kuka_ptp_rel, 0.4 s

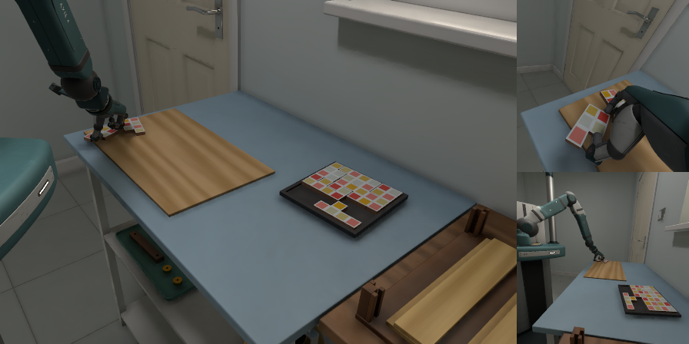R joints -86 44 114 -18 27, 70 567 11, -27 14 -95, 43 90 1, 28, tips 17 18 107, 17 76 108, 7 45 63. Torso joints 594. Base. Camera 505 -426 518, -3 86 -52, 100 5 2

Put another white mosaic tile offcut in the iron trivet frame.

PTP_REL {A1 0.29, A2 2.14, A3 5.51, A4 -15.94, A5 20.68}
GRIP(12.7)
